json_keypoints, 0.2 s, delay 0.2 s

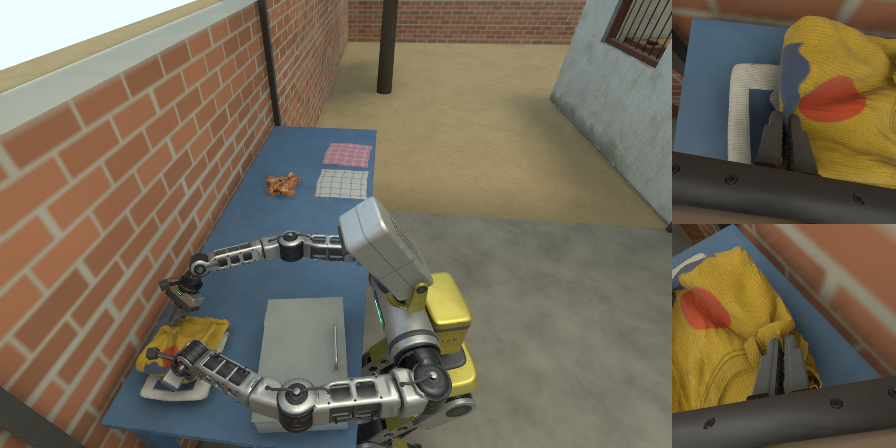R 738 -148 79, 54 41 -73, 71 -69 14, 4. L 709 18 61, 56 -26 -79, -42 -91 0, 6. Base. Camera 298 552 1013, -10 -76 -65, -99 14 -1
{"right": {"points": [672.6, -197.5, 166.9, 729.0, -139.9, 77.2, 746.2, -156.5, 80.6]}, "left": {"points": [641.6, 49.6, 156.0, 703.1, 6.5, 61.5, 714.2, 30.3, 61.5]}, "base": [0.0, 0.0, 0.000]}

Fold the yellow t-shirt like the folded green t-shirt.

{"right": {"points": [672.6, -197.5, 166.9, 730.1, -141.1, 77.4, 745.2, -155.5, 80.4]}, "left": {"points": [635.2, 47.9, 158.0, 698.2, 11.5, 61.8, 706.5, 33.8, 61.7]}, "base": [-0.1, 0.0, 0.000]}
